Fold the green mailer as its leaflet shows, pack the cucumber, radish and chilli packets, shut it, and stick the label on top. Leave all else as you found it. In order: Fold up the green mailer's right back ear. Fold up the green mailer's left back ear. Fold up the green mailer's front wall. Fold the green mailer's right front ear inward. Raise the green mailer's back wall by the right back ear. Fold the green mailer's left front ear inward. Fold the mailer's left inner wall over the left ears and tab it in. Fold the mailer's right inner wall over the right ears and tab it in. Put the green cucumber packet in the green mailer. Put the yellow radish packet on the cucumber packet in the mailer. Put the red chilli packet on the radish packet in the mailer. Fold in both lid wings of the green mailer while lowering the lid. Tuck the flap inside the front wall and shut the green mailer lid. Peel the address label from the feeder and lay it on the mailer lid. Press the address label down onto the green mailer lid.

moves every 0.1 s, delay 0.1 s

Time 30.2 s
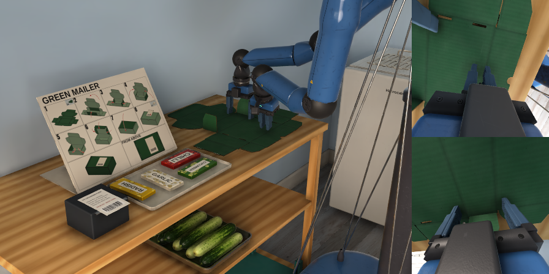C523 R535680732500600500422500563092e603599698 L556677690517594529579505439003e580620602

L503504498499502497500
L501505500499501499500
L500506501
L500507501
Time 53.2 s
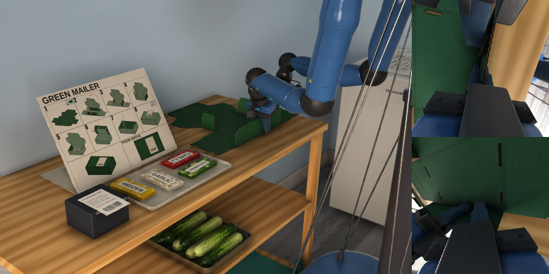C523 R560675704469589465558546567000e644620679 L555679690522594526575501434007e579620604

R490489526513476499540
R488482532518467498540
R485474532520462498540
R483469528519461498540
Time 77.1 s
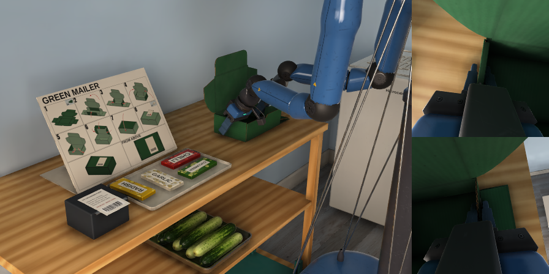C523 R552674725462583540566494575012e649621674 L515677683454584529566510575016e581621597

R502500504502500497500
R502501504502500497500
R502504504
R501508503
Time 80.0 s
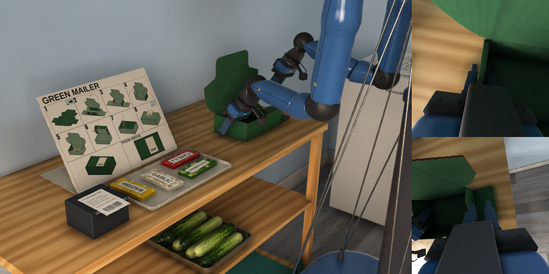C523 R565653732453586519565519574022e653621673 L515677683454584529566510574016e581621597

R522502522486499505500
R515502515490499503500
R507502508495499501500
hold
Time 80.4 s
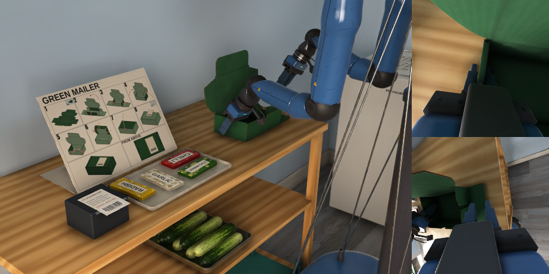C523 R574653740447584502561537570022e652621677 L515677683454584529566510574016e582621597

hold
hold
hold
hold
R499500500
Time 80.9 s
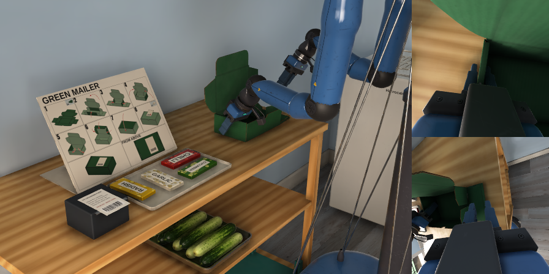C523 R574653741447585501561537570022e652621677 L515677683454584529566510574016e581621597

hold
hold
hold
R495505496502501498478
R490509491504501497500
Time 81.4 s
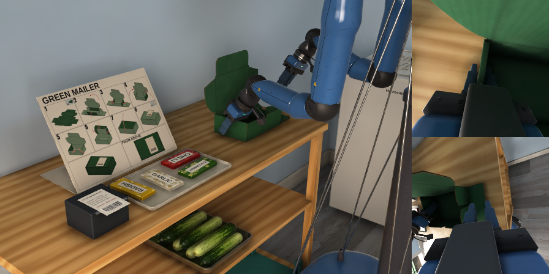C523 R574653740447585502562537570022e652621677 L515677683454584529566510574016e582621597

R485513486506500496500
R482517483507500494500
R481518481508500493500
R481518481509500493500
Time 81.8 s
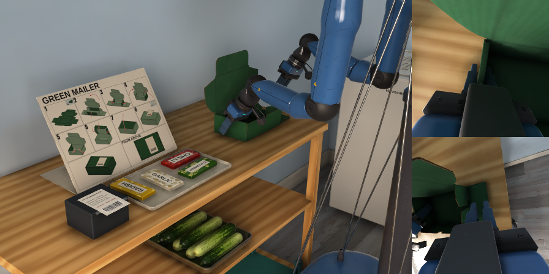C523 R569658735453588509564527572008e653621675 L515677683454584529566510574016e581621597

R482520482508500494500
R483521483507500494500
R482520483507500494500
R482516482507500494500
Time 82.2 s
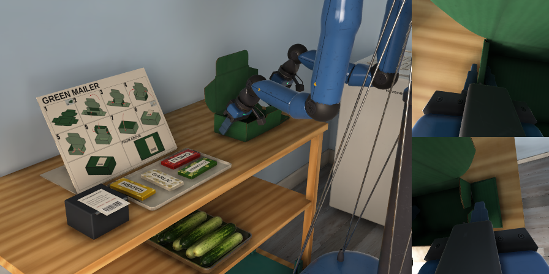C523 R561667726462590521566511574000e652621674 L515677683454584529566510574016e581621597

R484510484505500496500
R488507487503500497500
R494506493
hold
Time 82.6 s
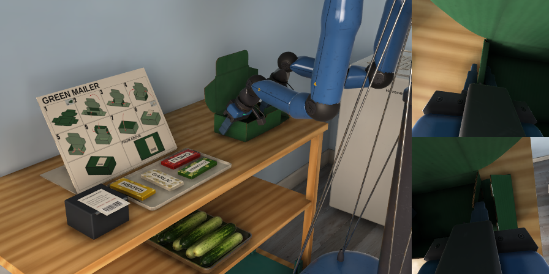C523 R554670719468590528567500575000e647621674 L515677683454584529566510574016e581621597

hold
hold
hold
hold
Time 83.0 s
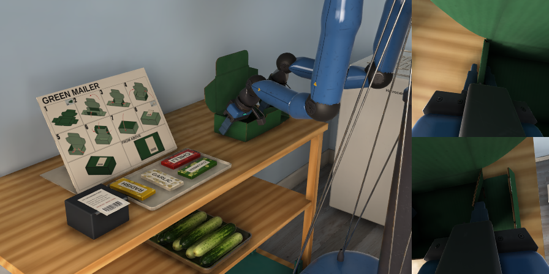C523 R554671719468590529567500575000e647621674 L515677683454584529566510574016e581621597

R503492503499500498500
R507480505498500497500
R511467511496500496500
R517462517493500493500
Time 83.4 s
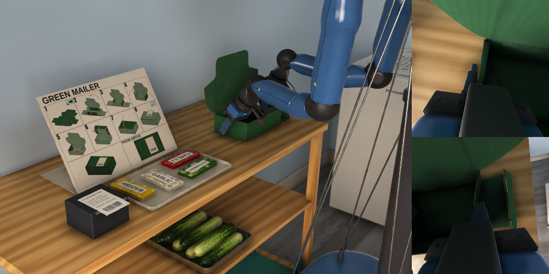C523 R556666719470591527567500575000e647621675 L515677683454584529566510574016e582621597

R525475527490500490500
R531495535488500488500
R529517534487500487500
R523533528488500487500
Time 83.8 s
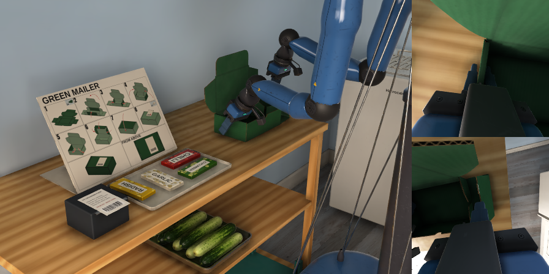C523 R568657732484598512567502575000e640619683 L515677683454584529566510574016e582621597

R513545516491500489500
R503548505494499492500
R499537500
R498521499
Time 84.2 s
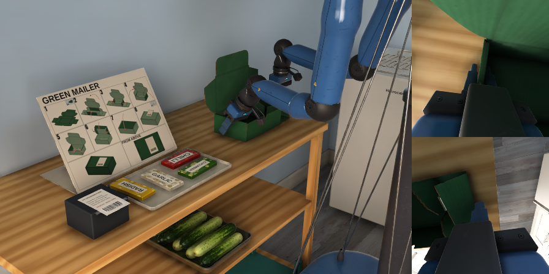C523 R573674737498600499566502575000e636617688 L515677683454584529566510574016e582621597

R498511499
R498507499
R496504498
R495502496
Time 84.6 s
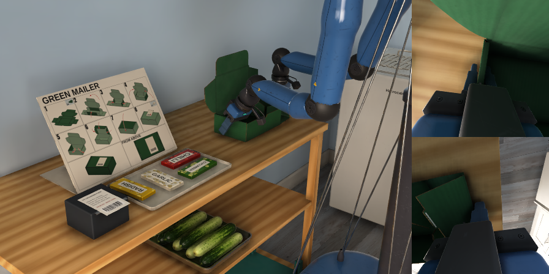C523 R573680737498600499566502575000e636617688 L515677683454584529566510574016e581621597

R494501496499501501500
R494501496499501503500
R494500496499500507500
R494499496497500511500
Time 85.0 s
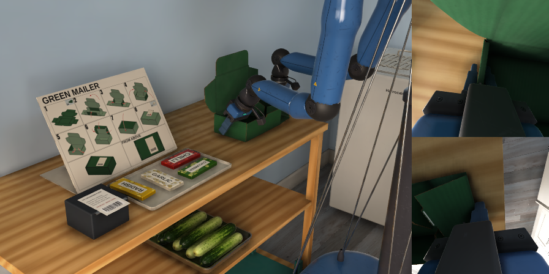C523 R572681736497600499567503574000e636617687 L515677683454584529566510574016e582621597

R494497495496501516500
R493495495495502521500
R493493494494504525500
R491491493493505528500
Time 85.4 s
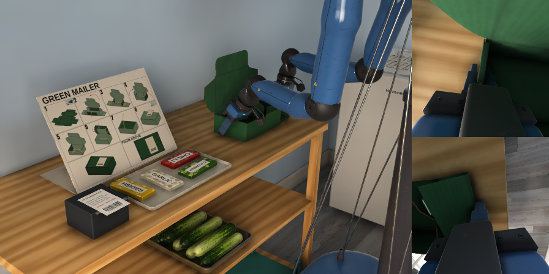C523 R571678735470595495565524572000e646620682 L515677683454584529566510574016e582621597

R490489492495506525500
R489489492496506520500
R490494493497503512500
R494500497
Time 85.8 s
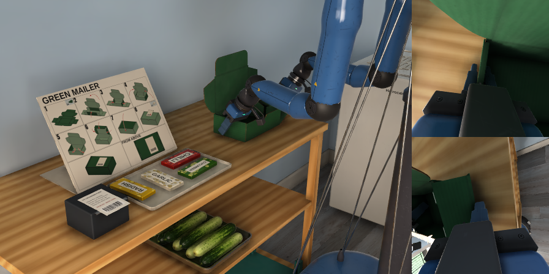C523 R568674733442581493559547566000e652621676 L515677683454584529566510574016e581621597

hold
hold
R494496498500502504510
R489490496501504507512
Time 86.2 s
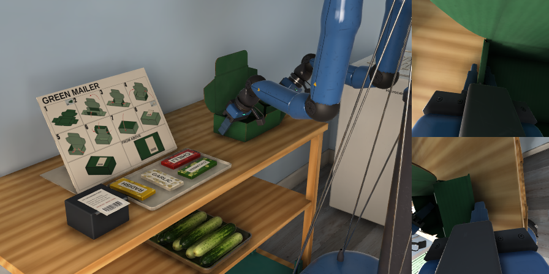C523 R567673733439579493557550565000e653621675 L515677683454584529566510574016e581621597

R489489495501505508500
R490491495501504508522
R491495496501503506500
R490496497500503505508
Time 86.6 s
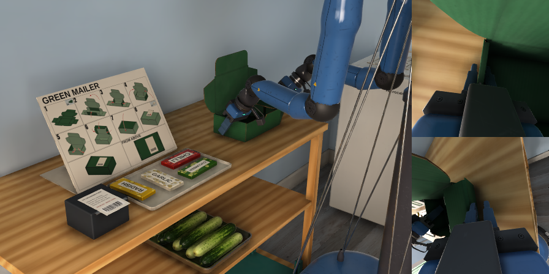C523 R564669730431572498555555563022e656621671 L515677683454584529566510574016e581621597

R490498497
R490500498
R493501499
hold
